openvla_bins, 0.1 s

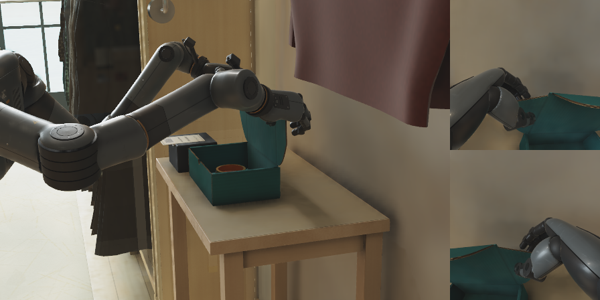R 126 -65 1434, 2 40 92, 99 -11 3, 28, tips 17 24 123, 26 69 124, 6 69 125, -15 69 121. L 45 -140 1723, 40 77 -49, -89 21 -40, 27, tips 17 -25 124, 25 -68 125, 6 -69 124, -15 -70 120. Base. Camera 511, -3 -96 -26

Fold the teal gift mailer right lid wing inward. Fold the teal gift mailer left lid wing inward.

128 128 128 128 128 128 56 127 129 128 128 127 128 128 126 128 128 126 128 128 128 128 128 128 128 49 128 127 128 128 130 128 128 130 128 128 129 128 128 128 128
